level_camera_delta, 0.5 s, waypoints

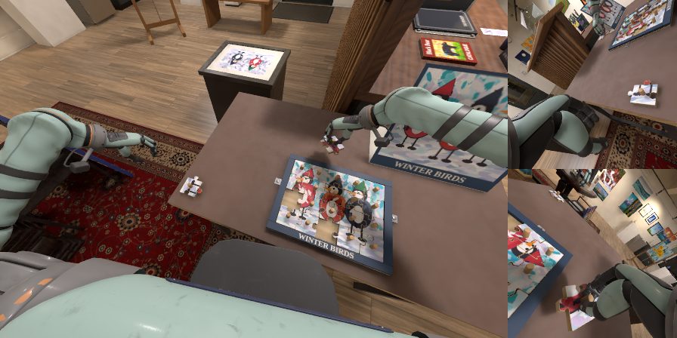R 245 453 360, 1 100 0, -84 0 55, 5, tips 13 29 104, 20 46 106, 6 46 105. L -347 416 291, 0 100 0, -77 0 -64, 27, tips 13 -20 104, 20 -59 105, 5 -59 106. Camera 528, -4 87 50, 100 4 0

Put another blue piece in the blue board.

R460501453499425501495t500508498i499496499m500496498 L500500500500500500501t500500500i500500500m500500500
